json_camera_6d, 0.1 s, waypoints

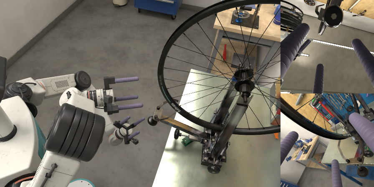R -12 1 905, 98 -11 15, 18 72 -66, 104. L -20 155 1212, 54 -45 -71, 65 -31 69, 88. Camera 1082, 1 -66 -75
{"right": {"position": [-0.012, 0.001, 0.905], "rotation": [0.034, -0.681, -0.732, 0.185, 0.724, -0.665], "gripper": 0.104}, "left": {"position": [-0.020, 0.155, 1.212], "rotation": [0.531, 0.839, -0.120, 0.650, -0.313, 0.693], "gripper": 0.088}}

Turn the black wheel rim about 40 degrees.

{"done": true}
